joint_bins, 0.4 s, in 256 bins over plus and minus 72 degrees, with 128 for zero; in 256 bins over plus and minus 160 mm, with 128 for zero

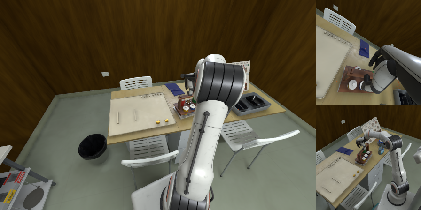R joints 41 22 94 12 37 -44, 611 -388 220, -2 1 -100, 93 -37 -2, 21, tips 24 37 155, 24 96 156, 9 62 105, -14 57 94, -30 55 85. Torso joints 473. Base. Head -24 43. Camera 17 121 794, 66 -29 -69, -40 -91 0

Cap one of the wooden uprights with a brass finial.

114 121 138 83 122 204 40 128 128 128 128 128 128 128 128 128 128 128 128 128 128 128 128 128 128 128 128 128
